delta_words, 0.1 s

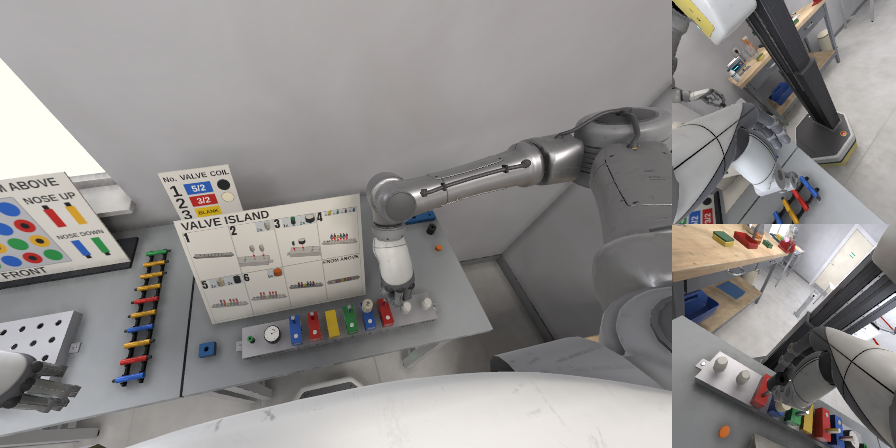R 133 597 247, 0 100 0, 16 0 -99, 17, tips 16 34 134, 26 68 135, 7 67 135, -11 47 60. L -492 551 39, 0 100 0, -98 0 18, 45, tips 14 -20 134, 26 -81 136, 6 -81 135, -11 -44 71. Base. Head -11 54. Camera 753, 0 81 58, 100 0 0

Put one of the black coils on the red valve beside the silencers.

R left 6 down 15 near 3 tipaway 0 close 15t500517495i499493498m499492497r500500500 L right 0t500501500i500500500m500499500r500500500 B500500500 E500500
